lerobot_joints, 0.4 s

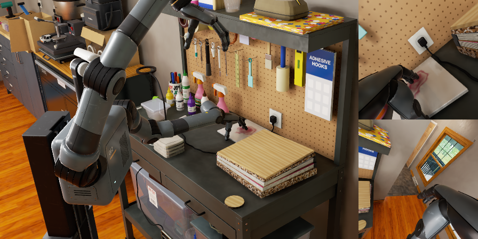R joints 155 34 -98 46 -59 101 -136, 430 81 703, 0 0 -100, 100 0 0, 96, tips 17 -13 122, 29 106 124, 6 107 125, -18 107 121. L joints 1 46 26 64 29 -41 12, 440 793 25, 14 15 -98, -70 -68 -20, 96, tips 17 13 122, 29 -106 123, 6 -107 125, -18 -107 121. Torso joints 761. Camera 645 -1255 1115, -21 88 -44, 98 19 -8
{"right_j1.pos": 155.3, "right_j2.pos": 34.4, "right_j3.pos": -97.9, "right_j4.pos": 46.0, "right_j5.pos": -59.3, "right_j6.pos": 100.9, "right_j7.pos": -136.4, "right_grip.pos": 100, "right_thumb_x.pos": 16.8, "right_thumb_y.pos": -12.7, "right_thumb_z.pos": 121.9, "right_index_x.pos": 29.1, "right_index_y.pos": 105.9, "right_index_z.pos": 123.5, "right_middle_x.pos": 5.6, "right_middle_y.pos": 107.0, "right_middle_z.pos": 124.6, "right_ring_x.pos": -18.0, "right_ring_y.pos": 106.8, "right_ring_z.pos": 121.1, "left_j1.pos": 0.9, "left_j2.pos": 45.5, "left_j3.pos": 26.5, "left_j4.pos": 63.6, "left_j5.pos": 29.4, "left_j6.pos": -41.3, "left_j7.pos": 12.2, "left_grip.pos": 100, "left_thumb_x.pos": 16.7, "left_thumb_y.pos": 13.5, "left_thumb_z.pos": 121.6, "left_index_x.pos": 29.1, "left_index_y.pos": -106.0, "left_index_z.pos": 123.5, "left_middle_x.pos": 5.6, "left_middle_y.pos": -106.9, "left_middle_z.pos": 124.6, "left_ring_x.pos": -18.0, "left_ring_y.pos": -107.0, "left_ring_z.pos": 121.0, "t1.pos": 760.7}

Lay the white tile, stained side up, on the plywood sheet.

{"right_j1.pos": 155.3, "right_j2.pos": 34.4, "right_j3.pos": -97.9, "right_j4.pos": 46.0, "right_j5.pos": -59.3, "right_j6.pos": 100.9, "right_j7.pos": -136.4, "right_grip.pos": 100, "right_thumb_x.pos": 16.8, "right_thumb_y.pos": -12.7, "right_thumb_z.pos": 121.9, "right_index_x.pos": 29.1, "right_index_y.pos": 105.9, "right_index_z.pos": 123.5, "right_middle_x.pos": 5.6, "right_middle_y.pos": 107.0, "right_middle_z.pos": 124.6, "right_ring_x.pos": -18.0, "right_ring_y.pos": 106.8, "right_ring_z.pos": 121.1, "left_j1.pos": 6.0, "left_j2.pos": 47.5, "left_j3.pos": 24.3, "left_j4.pos": 56.3, "left_j5.pos": 30.8, "left_j6.pos": -39.3, "left_j7.pos": 9.9, "left_grip.pos": 99, "left_thumb_x.pos": 16.6, "left_thumb_y.pos": 13.5, "left_thumb_z.pos": 122.1, "left_index_x.pos": 29.1, "left_index_y.pos": -106.0, "left_index_z.pos": 123.5, "left_middle_x.pos": 5.6, "left_middle_y.pos": -106.9, "left_middle_z.pos": 124.6, "left_ring_x.pos": -18.0, "left_ring_y.pos": -107.0, "left_ring_z.pos": 121.0, "t1.pos": 760.6}
